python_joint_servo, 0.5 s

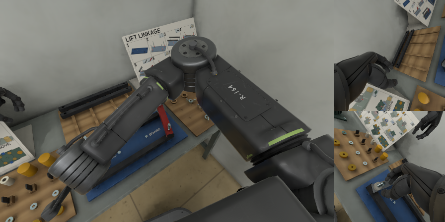R joints 95 0 -101 122 51 -78 95, 329 145 119, 0 1 -100, 82 57 0, 23, tips 13 20 105, 20 56 105, 5 56 105, -9 36 47, -18 35 43. L joints 128 70 -123 113 88 -54 25, 516 290 223, 0 0 -100, -95 32 0, 27, tips 12 -19 105, 20 -59 105, 6 -59 106, -8 -34 55, -17 -32 50. Torso joints 656. Base. Head -20 50. Camera 126 -24 542, 60 -22 -77, -34 -94 0
right.servo_j([1.661, 0.003, -1.764, 2.122, 0.883, -1.356, 1.651])
right.gripper.move(0.023)
right.move_thumb(0.013, 0.020, 0.105)
right.move_index(0.020, 0.056, 0.105)
right.move_middle(0.005, 0.056, 0.105)
right.move_ring(-0.009, 0.036, 0.047)
right.move_little(-0.018, 0.035, 0.043)
left.servo_j([2.239, 1.226, -2.146, 1.964, 1.535, -0.942, 0.430])
left.gripper.move(0.027)
left.move_thumb(0.012, -0.019, 0.105)
left.move_index(0.020, -0.059, 0.105)
left.move_middle(0.006, -0.059, 0.106)
left.move_ring(-0.008, -0.034, 0.055)
left.move_little(-0.017, -0.032, 0.050)
torso.move(0.656)
base.move(0.000, 0.000, 0.000)
head.move(-0.352, 0.869)

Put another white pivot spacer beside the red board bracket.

right.servo_j([1.775, 0.569, -1.768, 2.369, 0.993, -1.179, 1.358])
right.gripper.move(0.033)
right.move_thumb(0.013, 0.016, 0.105)
right.move_index(0.020, 0.061, 0.105)
right.move_middle(0.005, 0.061, 0.105)
right.move_ring(-0.009, 0.034, 0.054)
right.move_little(-0.018, 0.033, 0.047)
left.servo_j([2.240, 1.228, -2.144, 1.964, 1.538, -0.944, 0.427])
left.move_middle(0.006, -0.058, 0.106)
torso.move(0.655)
